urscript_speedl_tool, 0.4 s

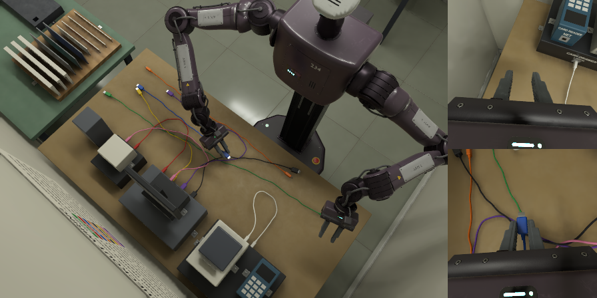R -16 1408 521, 44 77 -46, -72 0 -69, 17. L 336 1252 158, -28 76 -59, -90 0 43, 32. Base. Camera 1475, -1 93 36, 100 1 0

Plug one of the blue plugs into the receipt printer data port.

speedl(in_tool([0.178, 0.072, 0.019, -0.62, -0.01, 0.73]), a=5) # right
rq_move(255) # right
speedl(in_tool([0.000, 0.000, 0.000, 0.00, 0.00, 0.00]), a=5) # left
rq_move(181) # left
set_base([0.000, 0.000, 0.000])
